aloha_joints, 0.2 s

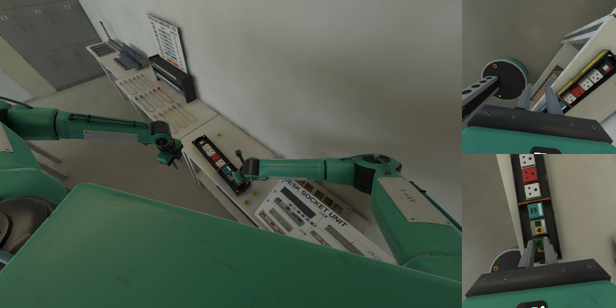R joints 64 14 -110 93 -138 50 46, 497 75 118, 25 32 -92, 80 -60 1, 20. L joints 88 69 -121 120 71 -62 -41, 429 357 234, 0 -1 -100, 99 -13 0, 29. Torso joints 877. Base. Head 14 55. Camera 126 20 857, 55 14 -82, 24 -97 0
[1.532, 1.202, -2.109, 2.103, 1.242, -1.088, -0.714, 0.26, 1.120, 0.252, -1.916, 1.632, -2.404, 0.869, 0.808, 0.18, 0.877, 0.000, 0.000, 0.000, 0.246, 0.962]

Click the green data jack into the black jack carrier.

[1.532, 1.202, -2.109, 2.102, 1.243, -1.087, -0.715, 0.26, 1.118, 0.250, -1.916, 1.628, -2.405, 0.869, 0.807, 0.00, 0.877, 0.000, 0.000, 0.000, 0.245, 0.961]
